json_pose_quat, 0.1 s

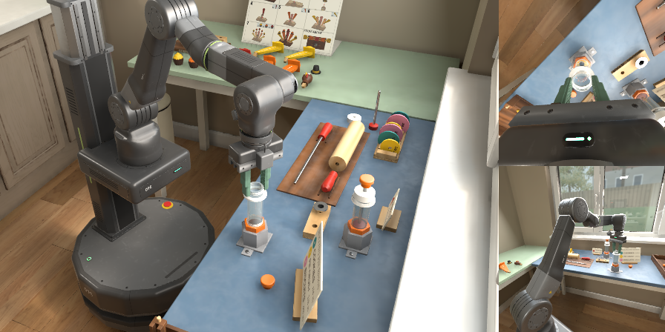R 659 -139 168, 0 0 -100, 33 94 -1, 37. Camera 1196 -822 852, -51 63 -58, 78 63 0
{"arm": {"position": [0.659, -0.139, 0.168], "rotation": [0.002, -0.166, -0.986, 0.003], "gripper": 0.037}}

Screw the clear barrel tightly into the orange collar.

{"arm": {"position": [0.659, -0.139, 0.165], "gripper": 0.036}}
